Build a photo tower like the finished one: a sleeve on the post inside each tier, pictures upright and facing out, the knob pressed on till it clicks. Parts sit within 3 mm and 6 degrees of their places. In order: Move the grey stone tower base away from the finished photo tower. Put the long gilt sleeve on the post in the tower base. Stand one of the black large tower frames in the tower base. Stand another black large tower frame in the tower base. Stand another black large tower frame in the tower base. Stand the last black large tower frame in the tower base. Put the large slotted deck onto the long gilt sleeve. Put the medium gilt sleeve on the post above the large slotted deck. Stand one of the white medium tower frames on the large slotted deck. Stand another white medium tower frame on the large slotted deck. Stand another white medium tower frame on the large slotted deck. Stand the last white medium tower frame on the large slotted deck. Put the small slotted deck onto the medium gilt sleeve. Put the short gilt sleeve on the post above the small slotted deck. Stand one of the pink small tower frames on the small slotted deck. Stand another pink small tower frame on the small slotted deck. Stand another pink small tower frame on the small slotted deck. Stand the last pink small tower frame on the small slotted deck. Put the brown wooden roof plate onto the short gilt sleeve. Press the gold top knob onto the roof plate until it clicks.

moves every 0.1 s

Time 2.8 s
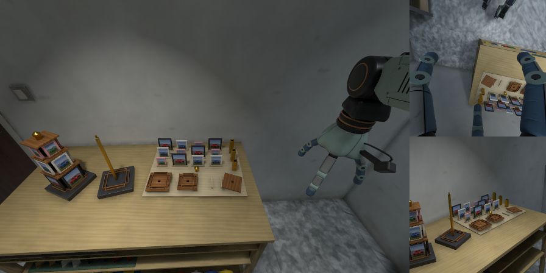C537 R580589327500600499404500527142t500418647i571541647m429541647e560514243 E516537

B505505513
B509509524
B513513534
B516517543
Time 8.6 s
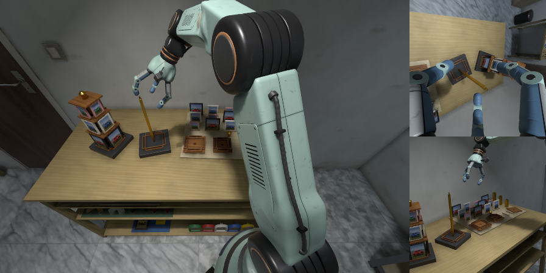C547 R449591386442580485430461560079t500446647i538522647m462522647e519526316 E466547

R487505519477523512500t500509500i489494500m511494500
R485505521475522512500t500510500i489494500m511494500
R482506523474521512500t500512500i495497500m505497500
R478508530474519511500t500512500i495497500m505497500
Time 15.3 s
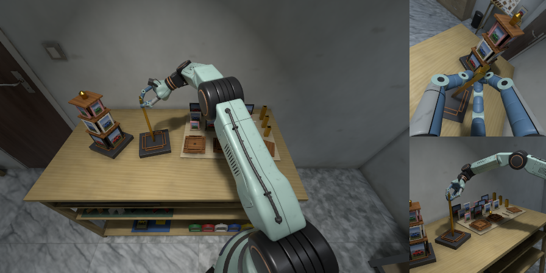C547 R429620412416550479476500597003t500483645i504504645m495504646e511567346 E466547

R501483501
R502481500
R502482498
R504482498m545474437
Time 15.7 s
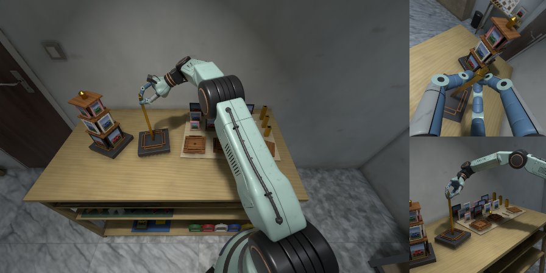C547 R429616412416550479476500597004t500483645i501504644m493504646e512565345 E466547

R504487499
hold
hold
hold
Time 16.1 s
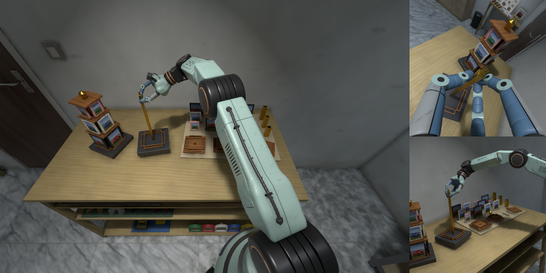C548 R430615412416550479476500597004t500484645i501504644m492504646e512565345 E466547

hold
R503494497
R504493497
R504493497
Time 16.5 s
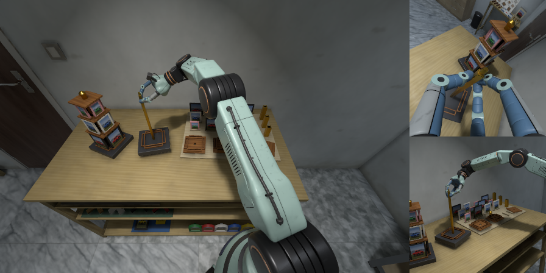C548 R430614412416550480476499597004t500484645i501504644m492504647e512564345 E466547

hold
hold
hold
Ri462474442
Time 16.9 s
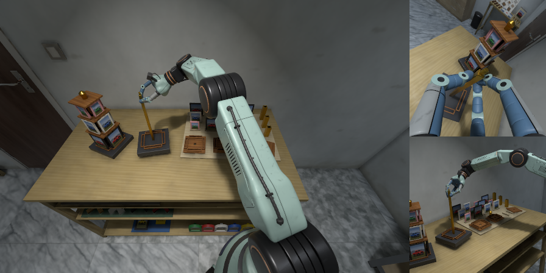C547 R430614412416550479476500597004t500484645i500504644m492504647e512564344 E466547

R503493498m546474436
R502491498
R502489497
R501487493498500500500
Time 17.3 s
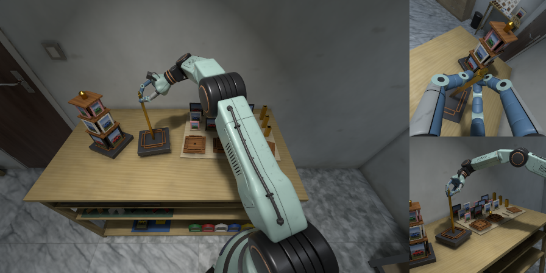C548 R430613412416550480476499597004t500484645i500504644m491504647e512563344 E466547

R501486489
R502487485499501501500
R503487480
R505486476499502500500
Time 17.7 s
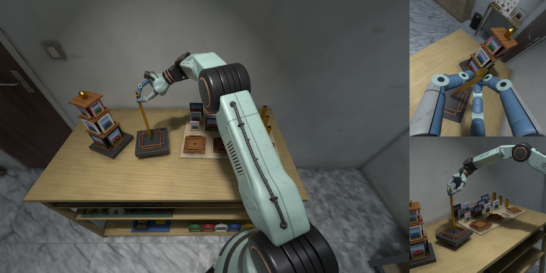C548 R429610406416550480477500597004t500484645i500504644m491505647e513554339 E466547

R507486473499502500500
R510487471499502500500
R513488472499502500500
R516491472499502500500
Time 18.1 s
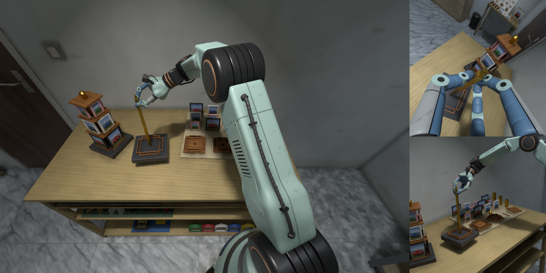C547 R432607395415550484481500598005t500484645i499504644m491504647e515540330 E466547

R517493473499502500500
R517496476499502500500
R517498479499502500500
R517500483498502500500
